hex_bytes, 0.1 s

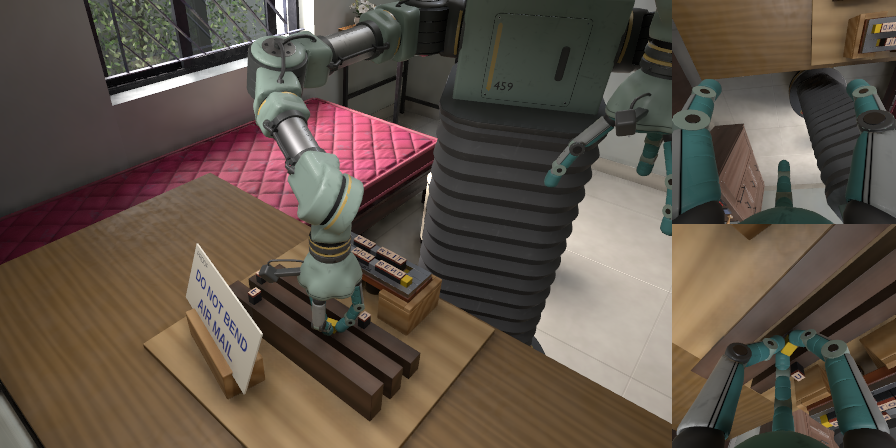R -7 574 533, 0 100 0, 40 0 92, 11, tips 0 -8 147, 15 7 148, -15 6 148. L 368 315 526, 0 100 0, -95 0 30, 142, tips 0 82 147, 71 -41 147, -71 -41 147. Base. Camera 659, 0 58 82, 100 0 0

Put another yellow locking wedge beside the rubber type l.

7FA8127A27FE7FF7E4FFF800800800800800800800800800800800800800800800000800800800800800800800800800800800800
